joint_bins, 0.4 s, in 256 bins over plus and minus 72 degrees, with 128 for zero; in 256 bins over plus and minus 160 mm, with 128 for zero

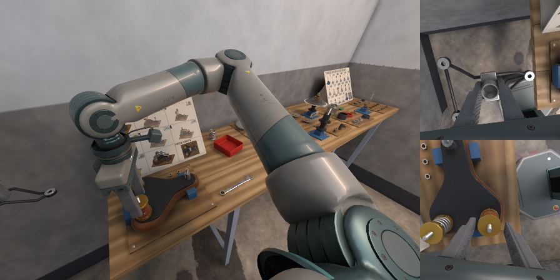R joints 111 24 -94 124 -71 83 32, 438 -50 115, 0 0 -100, -91 41 0, 58. L joints 109 39 -89 99 107 -100 53, 595 211 184, 0 0 -100, -14 -99 0, 30. Torso joints 575. Base. Head -38 35. Camera 125 -54 488, 64 -51 -57, -62 -79 0

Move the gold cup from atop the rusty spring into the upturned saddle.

128 128 128 128 128 128 128 115 128 128 128 128 128 128 128 0 128 128 128 128 128 128
